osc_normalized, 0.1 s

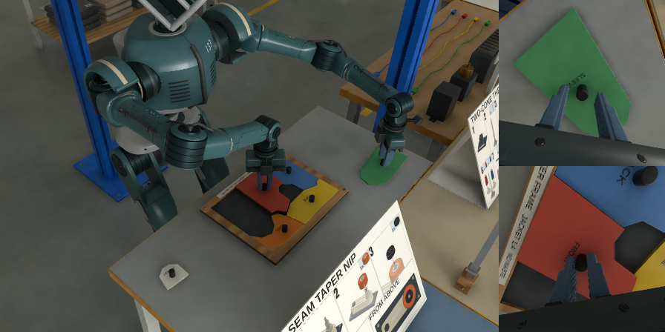R 373 22 40, 5 -4 -100, 71 70 1, 15. L 574 373 35, 0 0 -100, 73 -69 0, 36. Base. Camera 975 -751 1072, -47 54 -70, 75 66 2

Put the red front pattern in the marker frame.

[0.002, 0.000, -0.014, 0.017, 0.015, -0.001, 1.00, 0.000, 0.000, -0.017, 0.000, 0.000, 0.000, 0.44, 0.000, 0.000, 0.000]
